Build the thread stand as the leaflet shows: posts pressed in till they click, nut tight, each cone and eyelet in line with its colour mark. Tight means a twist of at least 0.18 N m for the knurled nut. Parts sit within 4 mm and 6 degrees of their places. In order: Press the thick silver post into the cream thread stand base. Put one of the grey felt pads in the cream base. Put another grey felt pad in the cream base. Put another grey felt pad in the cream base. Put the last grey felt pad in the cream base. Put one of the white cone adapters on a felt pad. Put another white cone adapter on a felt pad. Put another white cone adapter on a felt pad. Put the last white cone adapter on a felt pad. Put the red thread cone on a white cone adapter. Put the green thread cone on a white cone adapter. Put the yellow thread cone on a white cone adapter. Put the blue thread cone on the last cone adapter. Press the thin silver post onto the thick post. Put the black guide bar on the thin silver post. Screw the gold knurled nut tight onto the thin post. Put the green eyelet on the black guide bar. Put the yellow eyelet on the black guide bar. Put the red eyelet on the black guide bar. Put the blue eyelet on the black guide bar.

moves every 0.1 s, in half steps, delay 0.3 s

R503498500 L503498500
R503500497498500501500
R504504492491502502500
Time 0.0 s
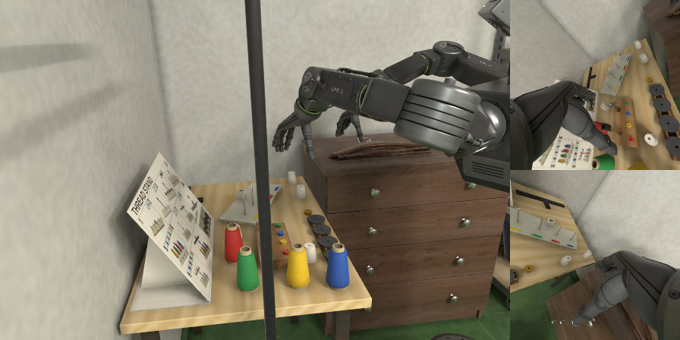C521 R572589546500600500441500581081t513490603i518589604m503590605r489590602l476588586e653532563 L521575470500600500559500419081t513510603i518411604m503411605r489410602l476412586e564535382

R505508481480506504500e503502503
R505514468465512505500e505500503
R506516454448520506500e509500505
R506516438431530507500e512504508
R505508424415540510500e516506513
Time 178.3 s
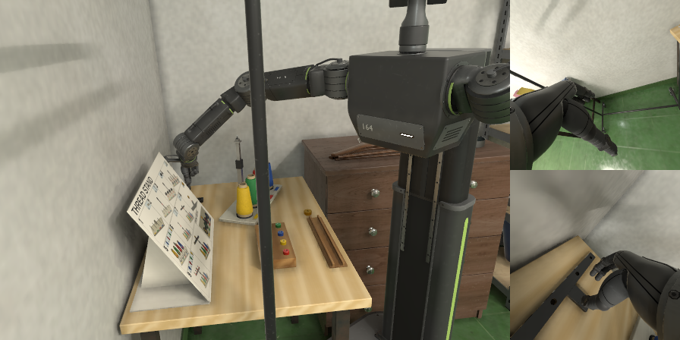C521 R428637573500600500485500599036t512515605i520563605m505563605r492534555l482533550e493550561 L588555352500600500582500557081t513510603i518411604m503410605r489410602l476412586e677515392

hold
hold
R501500502500500500500
hold
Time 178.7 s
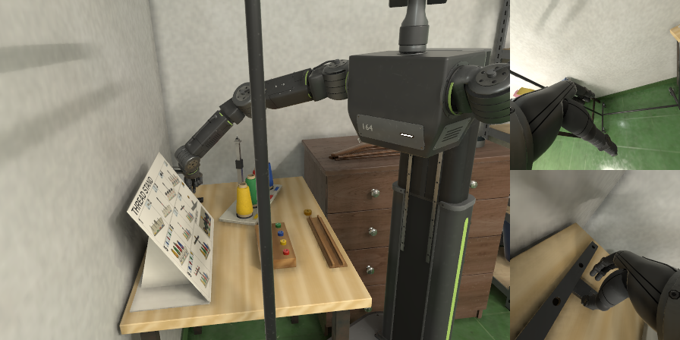C521 R429645573500600500491500600036t512515605i520563605m505563605r492534555l482533550e492556556 L588555352500600500582500557081t513510603i518411604m503410605r489410602l476412586e677515392

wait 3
R502510499
R502520499
R500528497
R500526497
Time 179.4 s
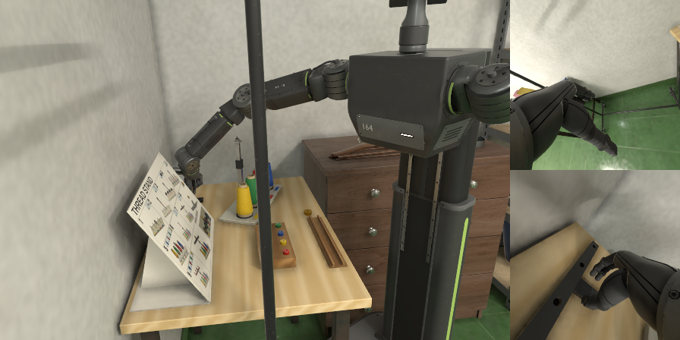C521 R429646573500600500491500600036t512515605i520563605m505563605r492534555l482533550e492557555 L588555352500600500582500557081t513510603i518411604m503410605r489410602l476412586e677515392

R500518500
hold
hold
hold
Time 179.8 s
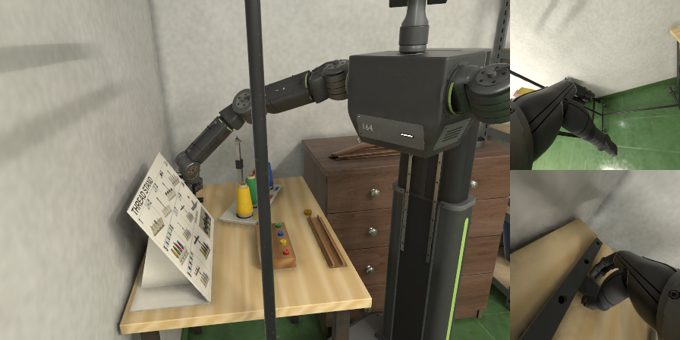C521 R429650573500600500491500600036t512515605i520563605m505563605r492534555l482533550e492561552 L588555352500600500582500557081t513510603i518411604m503410605r489410602l476412586e677515392

Rt501500500
hold
hold
R500500500
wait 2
Rt501499500
hold
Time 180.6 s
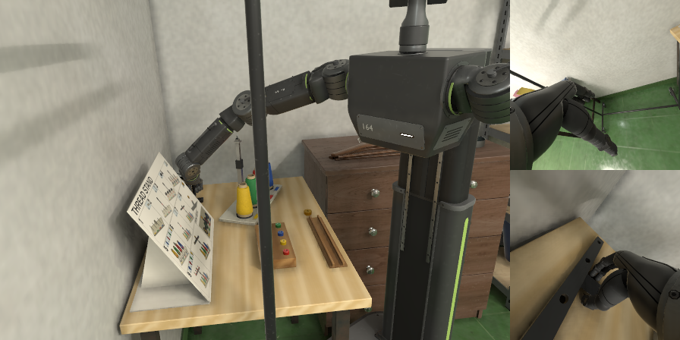C521 R429651573500600500491500600036t512515604i520563605m505563605r492534555l482533550e492562552 L588555352500600500582500557081t513510603i518411604m503410605r489410602l476412586e677515392

hold
Rt500505500i500496500m500495500
hold
Ri500496500m500495500
Rt500505500i500496500m500495500
Ri500496500m500495500
Rt500505500i500496500m499500500
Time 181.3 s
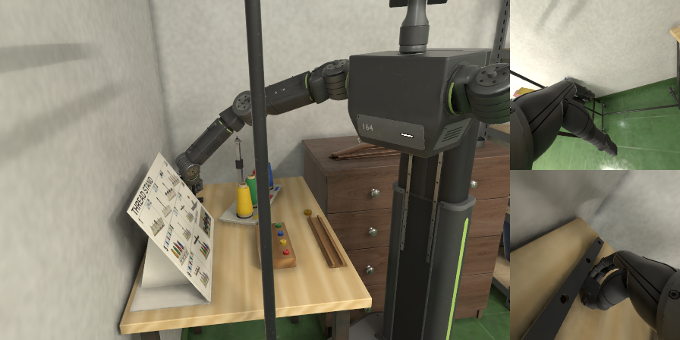C521 R429651573500600500491500600029t513518605i520560605m505559605r492534555l482533550e492562551 L588555351500600500582500557081t513510603i518411604m503410605r489410602l476412586e677515392

Rt500500499i500498500m500501500
Rt500506499m500497499
Rt501512497i499496499m500494498r500500498l501500498
R503498500t501516496i499494498m500492497
R501494502m500493498r500500497
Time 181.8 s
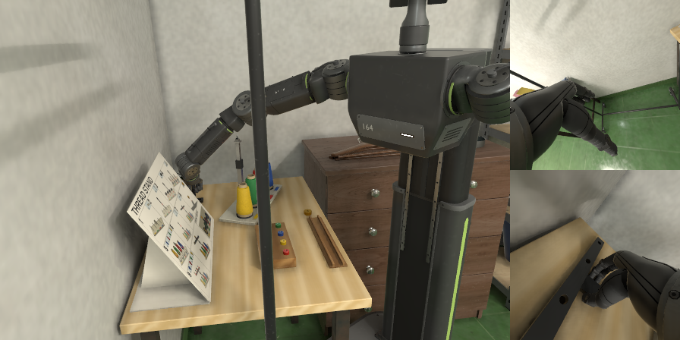C521 R428651573500600500491500600026t513519605i520557605m505557605r492534555l482533550e492562551 L588555351500600500582500557081t513510603i518411604m503410605r489410602l476412586e677515392

R501486502l500500498
R500470500t501514497r500500498
R500452497r500500498l500500498
R496432493500498500500r500500498l501501498
R494416489498496501500
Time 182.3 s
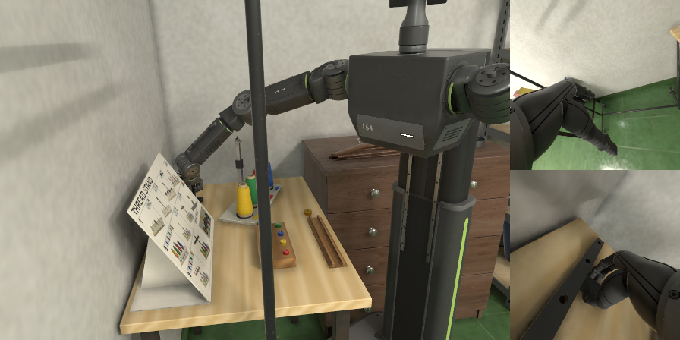C521 R428650573500600500491500600024t513521604i520557605m506557605r492534552l482533547e492560553 L588555352500600500582500557081t513510603i518411604m503410605r489410602l476412586e677515392

R490408485498492501500r500500498l500501498
R488410482500488500500e508448532
R488422482499488498500
R489438483499488498500r500501499l500501499
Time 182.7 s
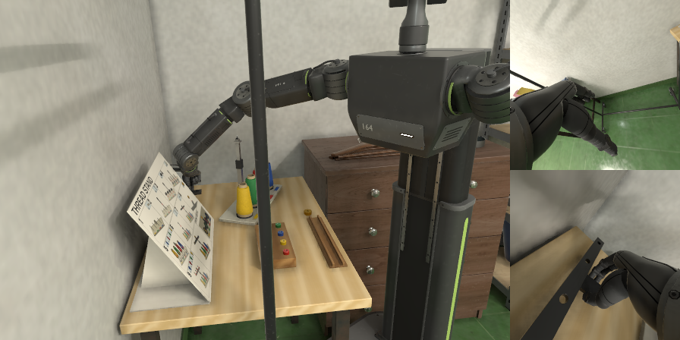C521 R427638572500600500490500599024t513521604i520557605m506557605r492534550l483534545e493551560 L588555352500600500582500557081t513510603i518411604m503410605r489410602l476412586e677515392

R491458489
R495474494500494500500
R497486497
Rr500501499
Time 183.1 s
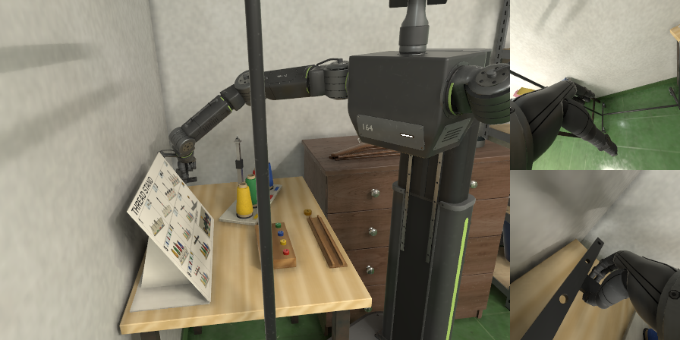C521 R425625569500600500483500599024t513521604i520557605m506557605r492534548l482535544e494545563 L588555352500600500582500557081t513510603i518411604m503411605r489410602l476412586e677515392

hold
hold
B498501496
R503498500 B491502486
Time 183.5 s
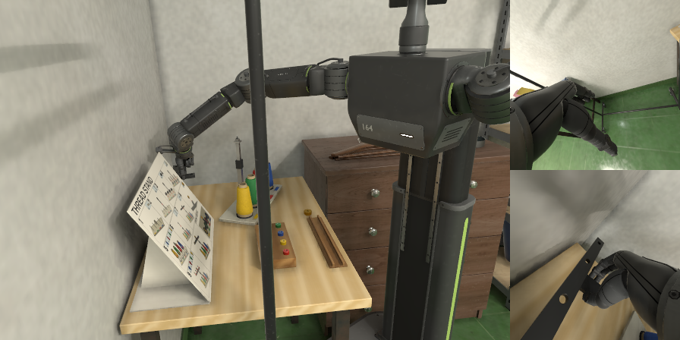C521 R424623568500600500481500598024t513521604i520557605m506557605r492535548l482535543e494545564 L588555352500600500582500557081t513510603i518411604m503411605r489410602l476412586e677515392

B481505471
B472508456
B465510443
B459512435
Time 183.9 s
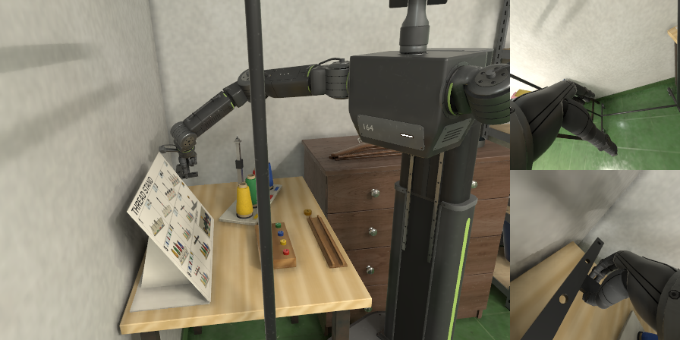C521 R431624577501600500485500599024t513521604i520557605m506557605r492535547l482535543e502544570 L585555353501600501585499553081t513510603i518411604m503410605r489410602l476412586e677515391

B456513431
B456513430
B458513432
B462512438
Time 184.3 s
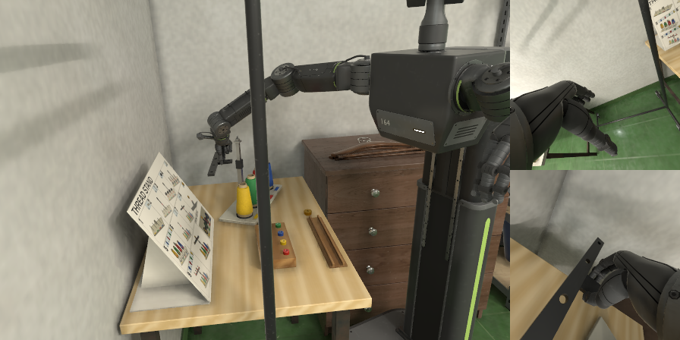C521 R468623613500600500504500600024t513521604i520557605m506557605r492535547l482535543e535544593 L578554365500600500593500536081t513510603i518411604m503410605r489410602l476412586e674515384

B468509449
B476506462
B485504477
hold
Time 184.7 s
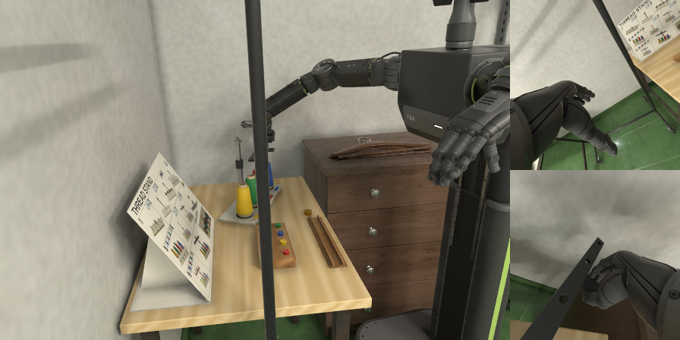C521 R514623643500600500524500597024t513521604i520557605m506557605r492535547l482535543e572545609 L572554378500600500599500517081t513510603i518411604m503410605r489410602l476412586e669515377

hold
hold
hold
hold
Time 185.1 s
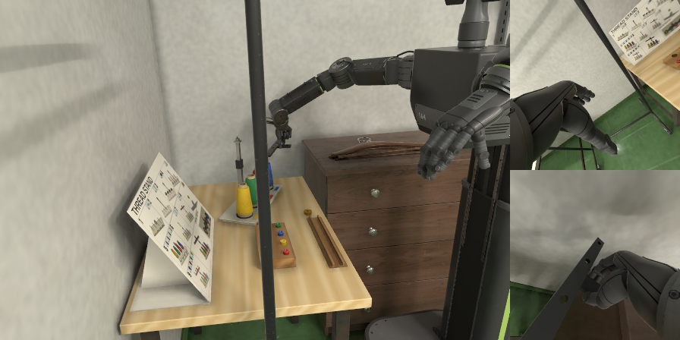C521 R520623646500600500527500596024t513521604i520557605m506557605r492535547l482535543e581545611 L571555379500600500599500514081t513510603i518411604m503411605r489410602l476412586e668515376

hold
hold
hold
R496496498500496500500
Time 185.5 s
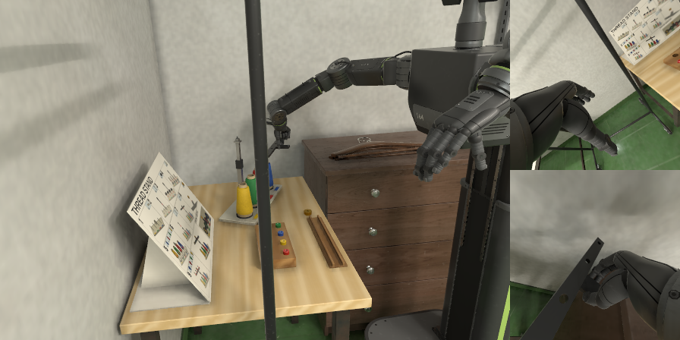C521 R520623646500600500527500596024t513521604i520557605m506557605r492535547l482535543e580544611 L570555379500600500599500514081t513510603i518411604m503410605r489410602l476412586e668515376

R492492499500492500500
R482486497500482500500
R473480496500474500500
R462476492501464502500
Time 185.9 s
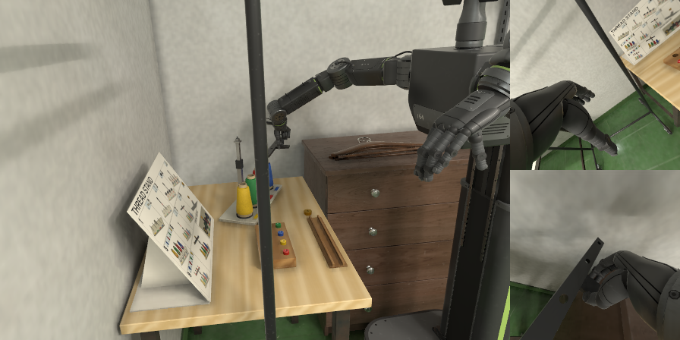C521 R519623646500600500525500597024t513521604i520557605m506557605r492535547l482535543e580544611 L570555379501600500599499514081t513510603i518411604m503410605r489410602l476412586e668515376

R456472490501458502500
R451468488501454502500
R452466485500454500500
R452464482498452501500i500494499m499492497r499501499
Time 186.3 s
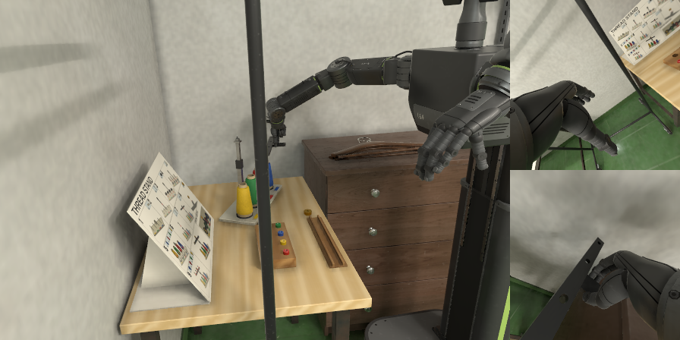C521 R513620645500600500506500600024t513521604i520557605m506557605r492535547l482535543e580543611 L570555379500600500599500514081t513510603i518411604m503410605r489410602l476412586e668515376

R451464478498452501500
R454462475501452502500
R457462473501452502500
R461462468501452502500
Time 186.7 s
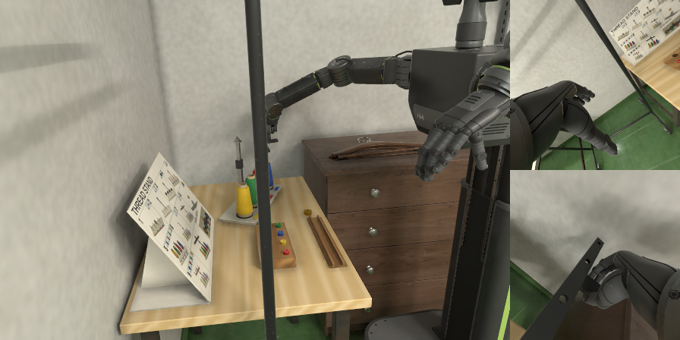C521 R504614642500600499478501598024t513521604i520557605m505556605r491536547l482535543e580542611 L570555379500600500599500514081t513510603i518411604m503411605r489410602l476412586e668515376

R464462465498452501500
R467462463498452501500e504484505
R470462460498452501500
R472462456500452500500
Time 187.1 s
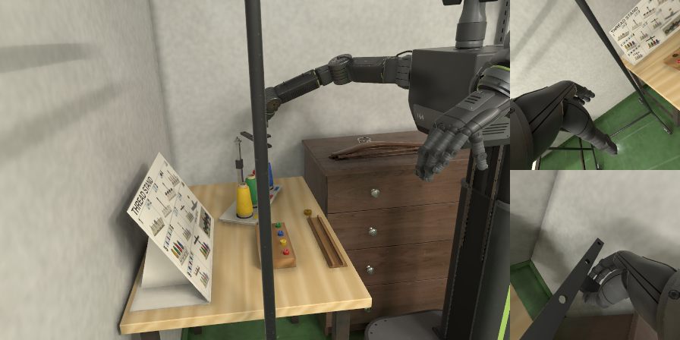C521 R497608637500600500451500587024t513521604i520557605m505556605r491536547l482535543e581540612 L570555379500600500599500514081t513510603i518411604m503411605r489410602l476412586e668515376

R476462455501452502500
R479462452500452500500
R481462451498452501500
R484464449498452501500
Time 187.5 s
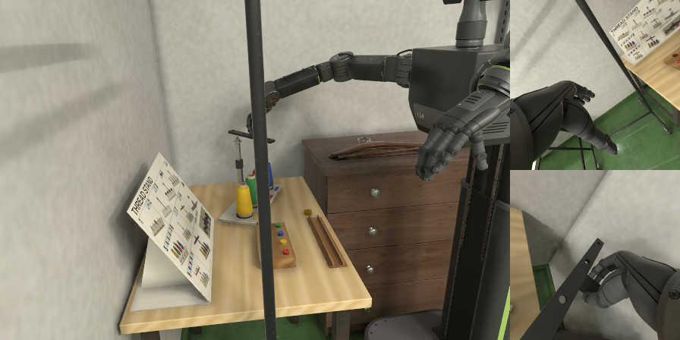C521 R491602629501600500428500570024t513521604i520557605m505556605r491536547l482535543e582538612 L570555379501600500599499514081t513510603i518411604m503410605r489410602l476412586e668515376

R487466449498452501500
R491466448500452500500
R491466445500452500500
R493466444498452501500
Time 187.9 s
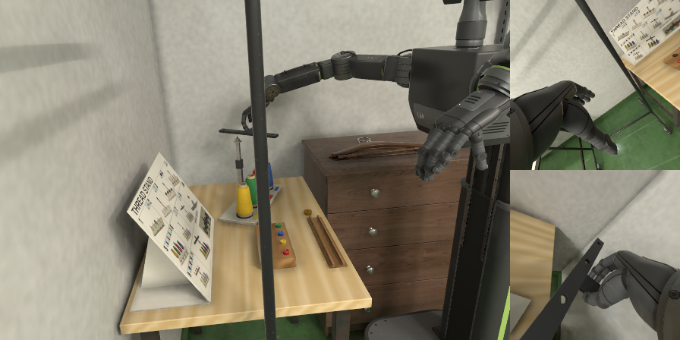C521 R488596621500600500412500547024t513521604i520557605m505556605r491536547l482535543e583537613 L570555379500600500599499514081t513510603i518411604m503410605r489410602l476412586e668515376

R496468444498452501500
R497468443498452501500
R499468444500452500500
R500468443500452500500e492488494
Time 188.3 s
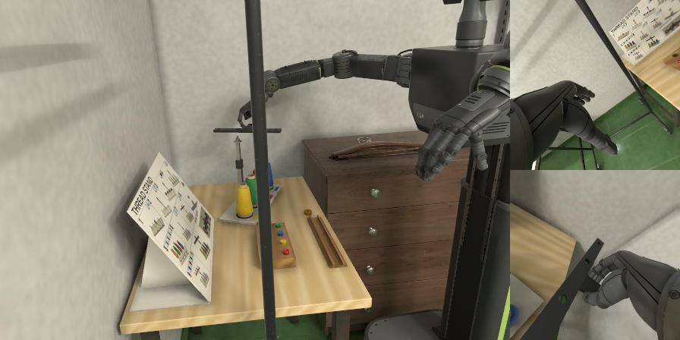C521 R486591611500600500402500519024t513521604i520557605m505556605r491536547l482535543e584536613 L570555379500600500599499514081t513510603i518411604m503411605r489410602l476412586e668515376

R500468443500450500500
R499468442500450500500
R497468443498452501500
R499470442497452500500
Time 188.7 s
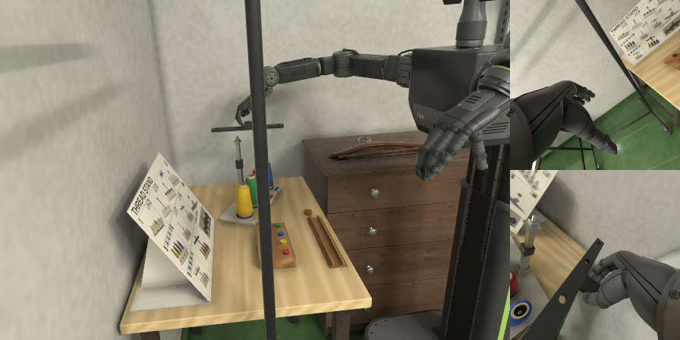C521 R486586602500600501400500491024t513521604i520557605m505556605r491536547l482535543e583535613 L570555379500600500599500514081t513510603i518411604m503410605r489410602l476412586e668515376

R500470443499452498500
R500472443500452500500
R499474442500452500500
R499476442500452500500
